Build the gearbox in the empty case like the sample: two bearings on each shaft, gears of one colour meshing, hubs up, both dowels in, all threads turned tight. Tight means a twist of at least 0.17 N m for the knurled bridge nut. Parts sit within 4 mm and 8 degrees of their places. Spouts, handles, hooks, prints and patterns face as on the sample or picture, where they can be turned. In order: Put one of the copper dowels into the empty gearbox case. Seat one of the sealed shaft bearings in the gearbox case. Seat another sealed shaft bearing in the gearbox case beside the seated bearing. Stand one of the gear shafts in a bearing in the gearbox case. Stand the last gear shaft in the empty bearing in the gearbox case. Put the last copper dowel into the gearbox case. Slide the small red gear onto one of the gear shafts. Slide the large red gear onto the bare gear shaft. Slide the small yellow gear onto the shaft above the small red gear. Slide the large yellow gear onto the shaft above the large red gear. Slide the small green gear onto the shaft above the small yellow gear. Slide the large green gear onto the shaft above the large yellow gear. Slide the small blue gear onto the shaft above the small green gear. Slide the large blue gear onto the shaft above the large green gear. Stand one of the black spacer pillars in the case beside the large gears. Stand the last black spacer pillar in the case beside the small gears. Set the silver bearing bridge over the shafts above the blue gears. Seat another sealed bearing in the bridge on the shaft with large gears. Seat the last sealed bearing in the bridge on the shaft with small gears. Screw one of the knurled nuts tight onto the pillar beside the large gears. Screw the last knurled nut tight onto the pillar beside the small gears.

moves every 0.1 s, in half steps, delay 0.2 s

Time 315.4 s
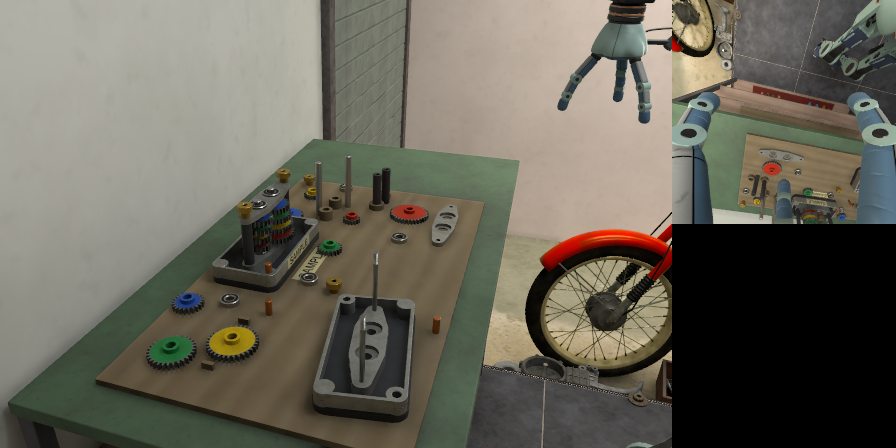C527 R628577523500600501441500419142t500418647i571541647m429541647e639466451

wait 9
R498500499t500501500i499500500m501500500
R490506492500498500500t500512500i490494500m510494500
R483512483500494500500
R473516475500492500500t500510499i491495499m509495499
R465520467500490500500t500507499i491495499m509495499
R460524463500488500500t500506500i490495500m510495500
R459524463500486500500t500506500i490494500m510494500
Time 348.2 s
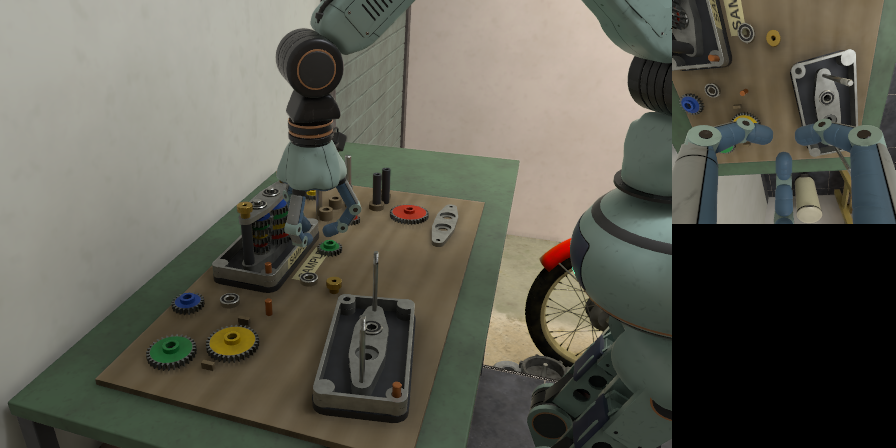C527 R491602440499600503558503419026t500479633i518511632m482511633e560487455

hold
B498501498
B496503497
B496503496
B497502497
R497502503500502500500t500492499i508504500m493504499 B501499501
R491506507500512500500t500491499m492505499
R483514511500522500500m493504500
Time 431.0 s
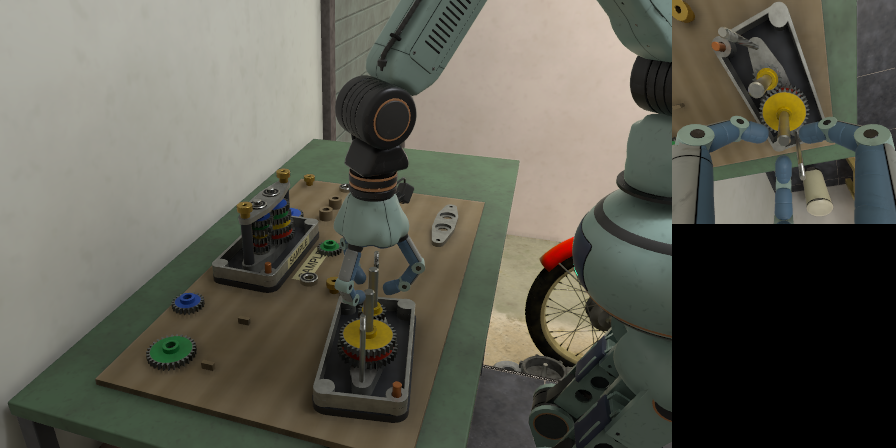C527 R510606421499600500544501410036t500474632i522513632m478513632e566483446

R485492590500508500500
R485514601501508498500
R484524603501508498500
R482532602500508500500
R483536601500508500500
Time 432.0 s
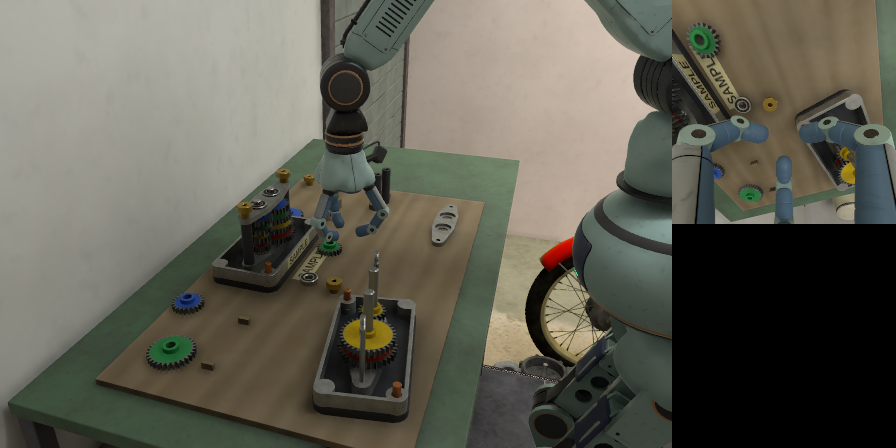C527 R501618474499600499530499405036t500474632i522513632m478513632e559488471

R484542597502508501500
R484542597502508501500
R485540595502508501500
R488534581502508501500
R492526561
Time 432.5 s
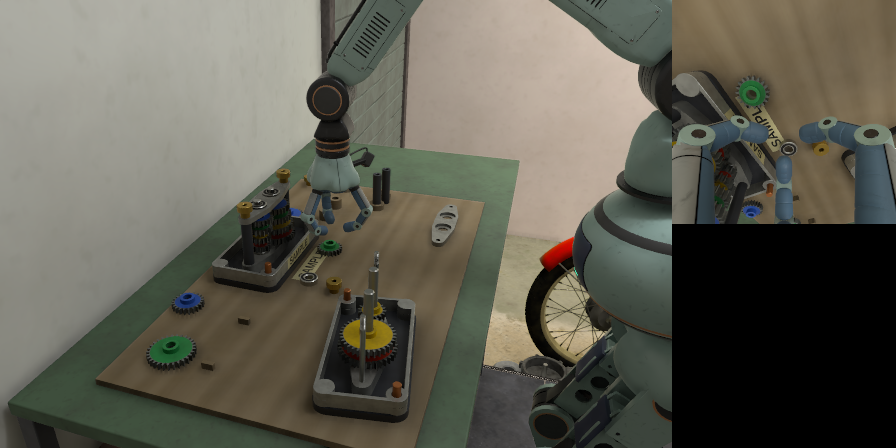C527 R497629498500600499523499403036t500474632i522513632m478513632e552500485

R494514532500502500500
R498504510
R500500500
hold
hold
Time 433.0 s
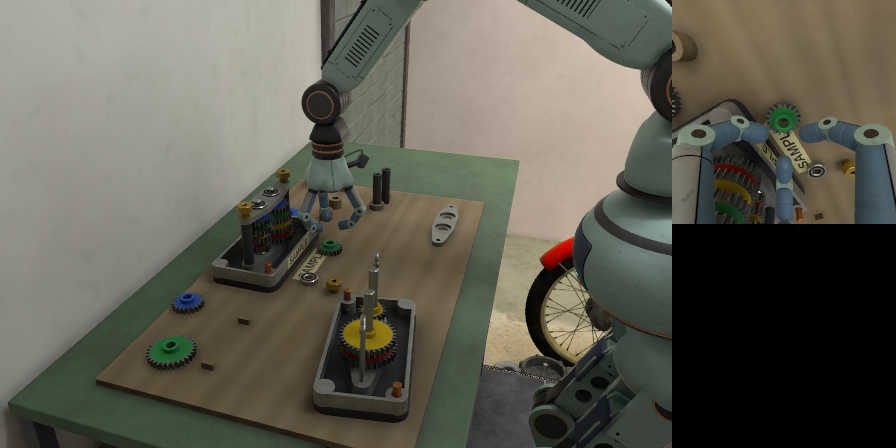C527 R496632507500600499521499402036t500474632i522513632m478513632e551504490

hold
R499524502501500503500
R499546502
R500550500502500501500
R500538500
R500522500
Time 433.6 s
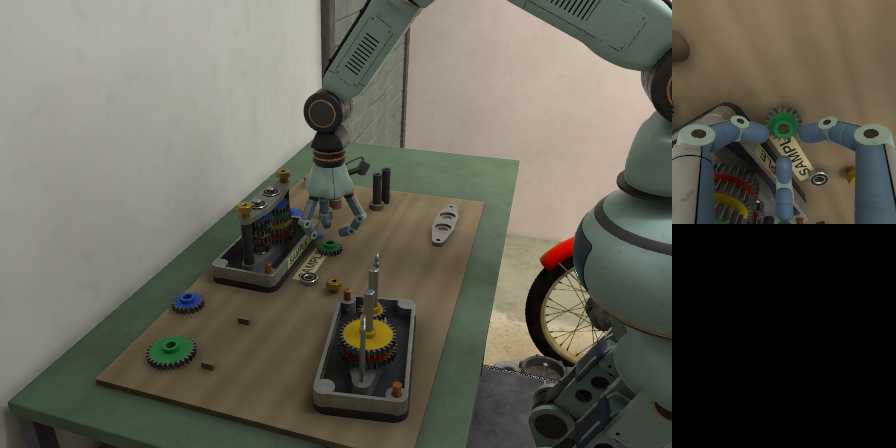C527 R496639507499600500521500402036t500474632i522513632m478513632e549509491

hold
hold
hold
Rt500505500i496498500m504498500
hold
Ri496498500m504497500
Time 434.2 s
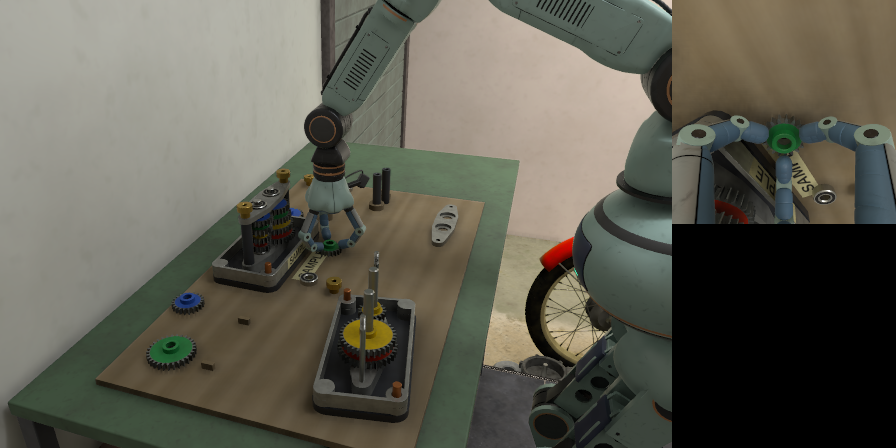C527 R496643507499600500521501402034t500475632i522513632m478513632e548511491

Rt500503500i496498500m504497500
Ri496498500m504497500
Rt500503500i496498500m504498500
Rt500503500i500499500m502499500
Rt500499501i500499500
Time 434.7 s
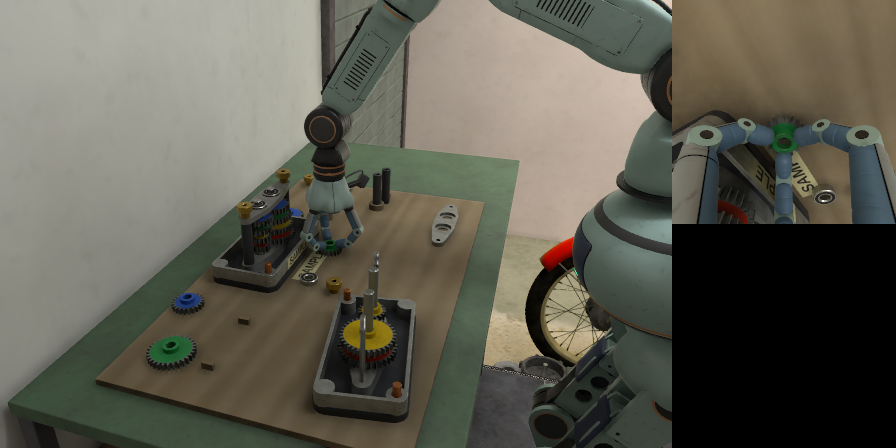C527 R496643507499600500521501402022t500481632i516510633m484509633e548511491

Rt500506496i489494493m511494493
Rt500513490i479489483m520489483
Rt500519486i474486476m525486476
hold
R501494498m524486477
R501486498
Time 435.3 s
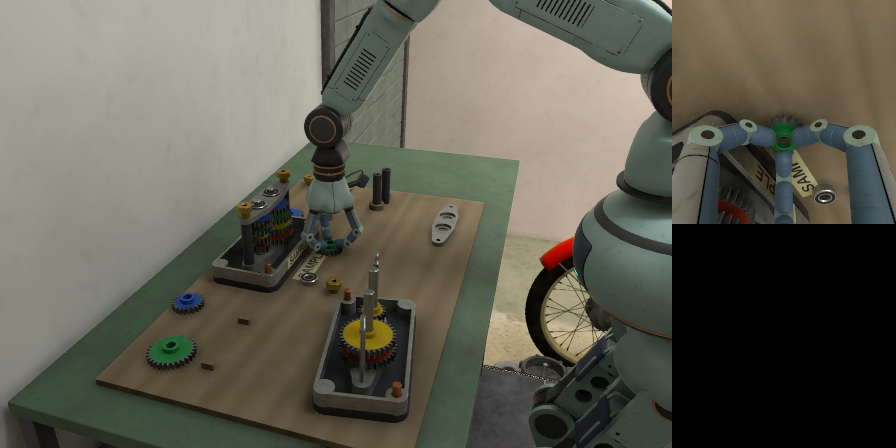C527 R496643507499600500521501402019t500482632i516508632m486509632e548511491

R501470492m522485478
R505452481i473488476
R508438462500498500500
R513434443
R516434429498496499500
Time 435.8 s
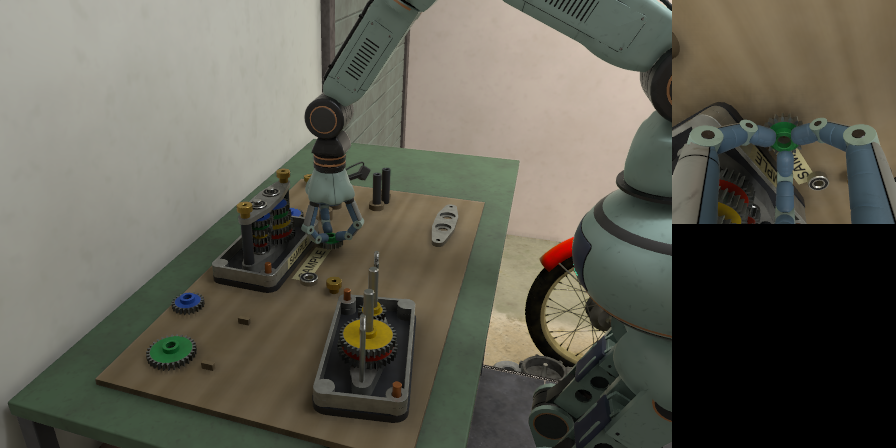C527 R497635504498600500521501402019t500482632i517507632m487509632e551503487

R517438421498496499500
R517444417500496500500
R520450415500496500500
R521452412498494499500
R519454411i472489476m521484478
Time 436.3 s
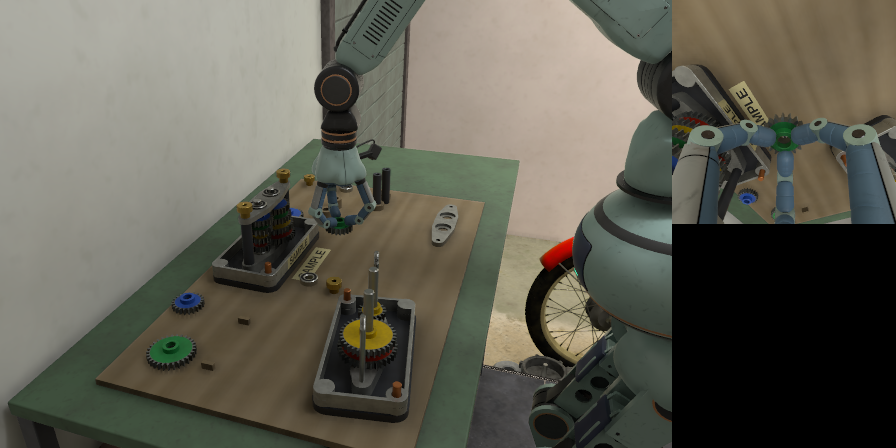C527 R501618483498600500524501403019t500482632i517507632m487509632e560488475

R519458411499496497500
R519460411498494499500
R521460407498494499500
R521464407498496499500
R520474409498496499500
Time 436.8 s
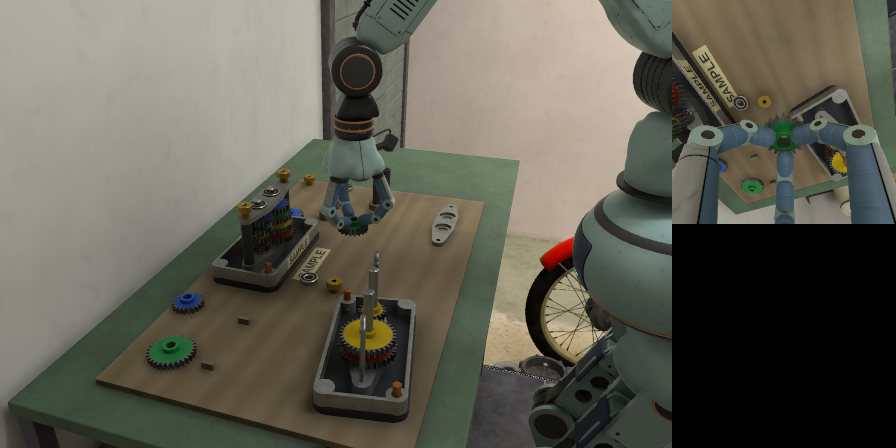C527 R507606458498600500529500404019t500482632i516508632m487509632e568479463

R520482409498494499500
R519498424
R510518450
R506524474500498500500
R502514490t500518486i472490476m521483479
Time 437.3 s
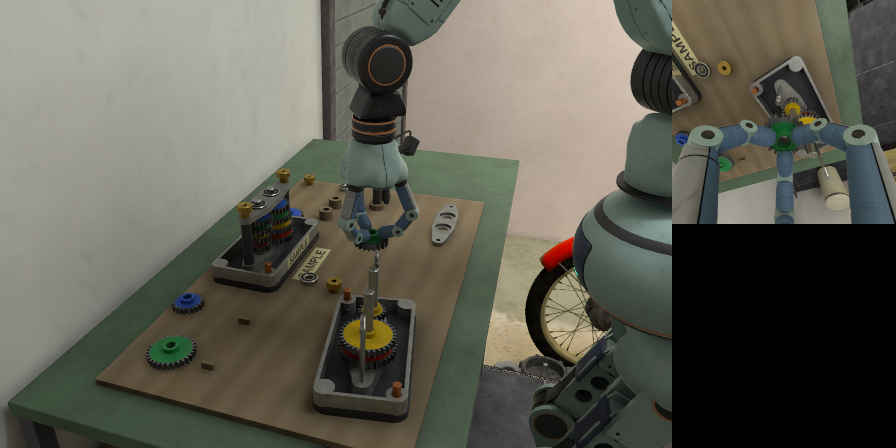C527 R512602435498600499533500406019t500482632i516508632m487509632e571478454

hold
hold
Rm522483477
R499506502498500499500
R498518499
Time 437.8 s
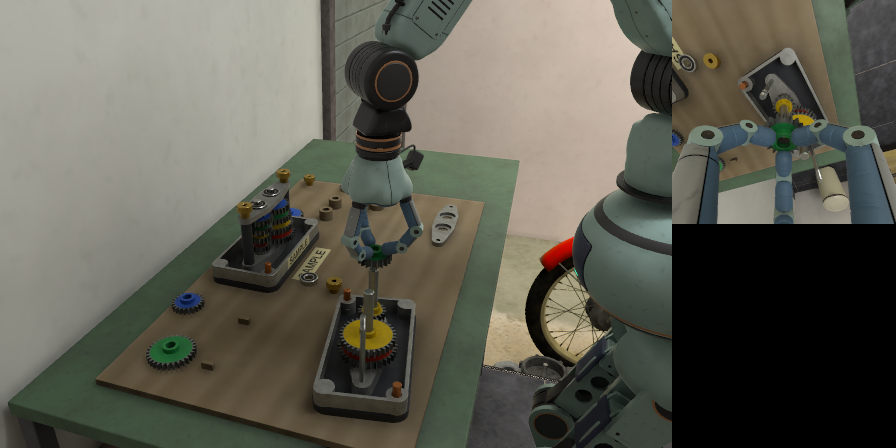C527 R513605433498600499533500406019t500482632i514509632m485508633e570479453

R498524499t500519485i475488477m524484475
R498522499
R498514499
hold
Ri476487478m525485475
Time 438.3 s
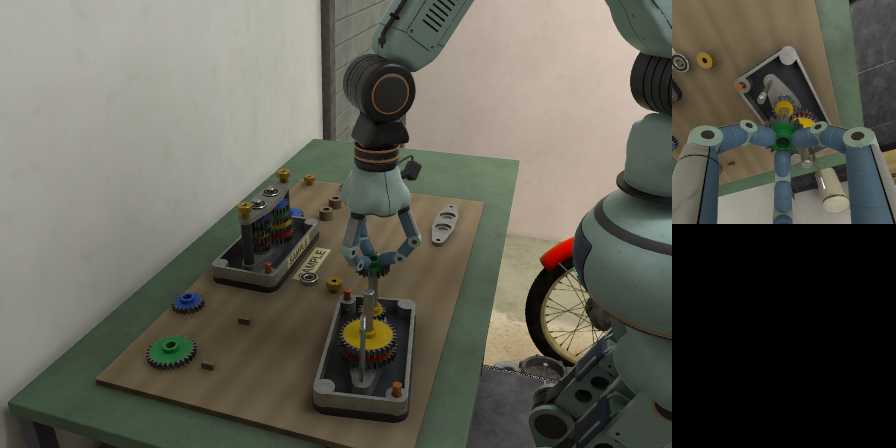C527 R512610433499600499533499406019t500482632i514510632m484507633e567481452

hold
hold
R502520501
R501542498
R499552497
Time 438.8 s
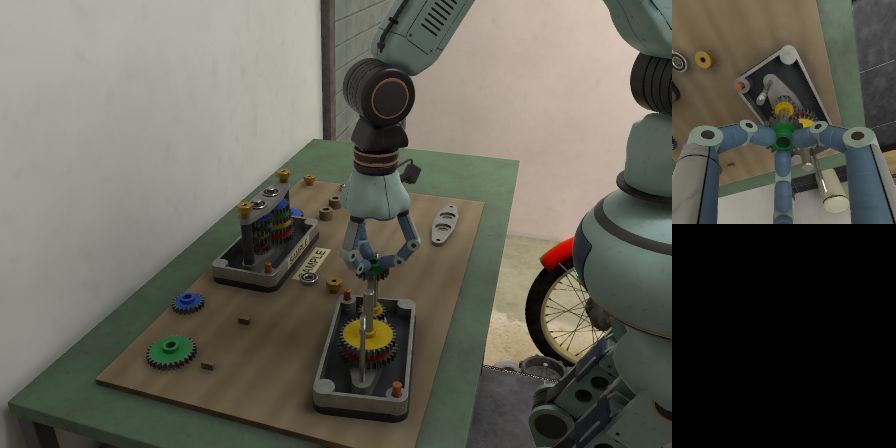C527 R512610433499600498533499406019t500482632i514510632m485508633e566482452

R500552500
R500540500
R500526500
R500510500
hold
